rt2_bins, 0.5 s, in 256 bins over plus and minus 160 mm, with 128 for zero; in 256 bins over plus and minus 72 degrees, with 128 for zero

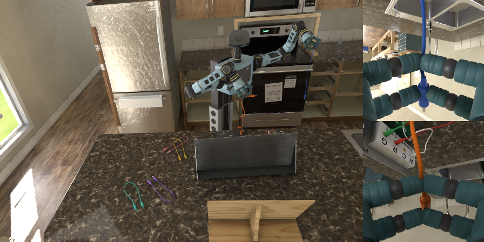R 441 -386 384, 62 19 -77, -30 95 -1, 0, tips 19 -5 108, 19 5 108, -19 4 105, -19 -6 105. L 476 362 486, 79 -20 -58, 25 97 0, 0, tips 19 4 107, 19 -6 110, -19 -10 107, -19 10 107. Base. Camera 1238 -1581 1146, -65 53 -54, 67 74 -8

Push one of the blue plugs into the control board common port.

0 150 141 187 133 111 125 254 128 128 128 128 128 128 128 128 128 128 128 128 128 128 128 128 128 128 255 128 128 128 128 128 128 128 128 128 128 128 128 128 128 128
